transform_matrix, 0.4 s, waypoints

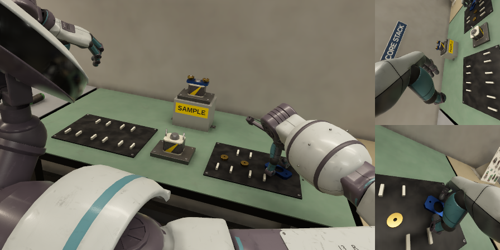R 785 -407 870, -1 1 -100, 86 -51 -1, 32, tips 24 22 137, 24 94 138, 9 54 93. L 685 298 1144, 50 27 -82, -65 75 -15, 68, tips 22 -14 154, 30 -102 155, 6 -102 155. Base. Camera -98 -341 1412, 86 27 -44, 34 -94 9
right matrix: 0.512 0.859 -0.006 0.785 0.859 -0.512 0.007 -0.407 0.003 -0.009 -1.000 0.870; gripper: 0.032; thumb: 0.024 0.022 0.137; index: 0.024 0.094 0.138; middle: 0.009 0.054 0.093
left matrix: -0.572 -0.650 0.500 0.685 -0.608 0.745 0.273 0.298 -0.550 -0.148 -0.822 1.144; gripper: 0.068; thumb: 0.022 -0.014 0.154; index: 0.030 -0.102 0.155; middle: 0.006 -0.102 0.155
base: 0.000 0.000 0.000

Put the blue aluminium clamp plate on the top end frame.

right matrix: 0.511 0.859 -0.011 0.786 0.860 -0.511 0.008 -0.406 0.001 -0.014 -1.000 0.866; gripper: 0.025; thumb: 0.025 0.027 0.133; index: 0.025 0.088 0.135
left matrix: -0.573 -0.650 0.500 0.685 -0.608 0.745 0.273 0.298 -0.550 -0.148 -0.822 1.144; middle: 0.006 -0.103 0.155
